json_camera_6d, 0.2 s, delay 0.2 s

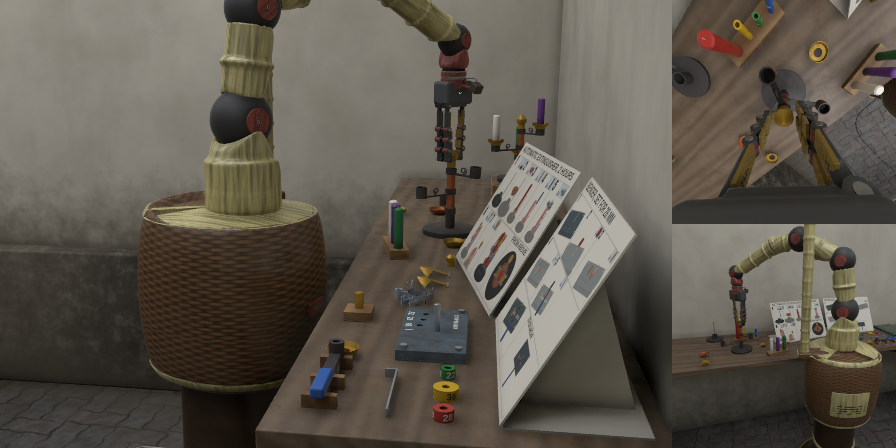R 292 -180 2120, 1 98 21, -78 14 -61, 38. Camera 499, -1 -98 -22
{"arm": {"position": [0.292, -0.180, 2.120], "rotation": [0.627, 0.163, -0.762, -0.779, 0.139, -0.611], "gripper": 0.038}}

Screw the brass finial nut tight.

{"arm": {"position": [0.292, -0.180, 2.121], "rotation": [1.000, -0.001, -0.028, -0.027, 0.215, -0.976], "gripper": 0.038}}
